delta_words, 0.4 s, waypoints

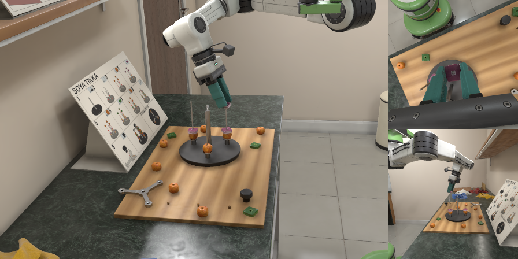R 57 469 1246, 36 92 -17, -42 0 -91, 27. Base. Camera 1494, -2 41 91, 100 6 0

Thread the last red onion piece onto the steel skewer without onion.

R left 53 down 1 near 6 ccw 23 close 2 B500500500
